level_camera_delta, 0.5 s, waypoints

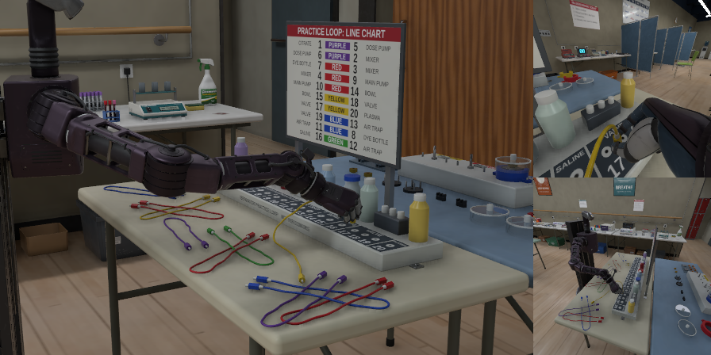R 192 444 1550, 37 75 54, 86 -5 -51, 3, tips 10 27 104, 14 46 105, 5 38 53, -9 36 47, -18 35 43. Base. Camera 526, 0 22 97, 100 0 0

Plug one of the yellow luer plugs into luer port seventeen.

R500500500500500500497t503510497i501492497m500500500r500500500l500500500 B500500500
